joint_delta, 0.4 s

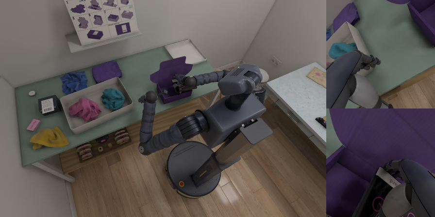R joints 61 19 -79 111 18 -99 85, 516 -6 924, 15 -1 -99, 98 -10 15, 96, tips 16 -23 117, 21 110 122, 4 107 125, -13 106 122, -28 102 103. L joints 14 37 -1 134 39 -112 28, 413 286 956, -17 0 -99, -99 0 17, 96, tips 15 12 123, 21 -104 125, 4 -106 126, -13 -107 122, -28 -104 102. Torso joints 704. Base. Camera -191 564 2001, 44 -29 -85, -47 -88 6

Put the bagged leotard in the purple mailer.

R472505478443466572500500t497507502i500490503m501491501r500495501l500500500 L501500499500499500500500t500500500i500498500m500500500r500500500l500500500 B500500500
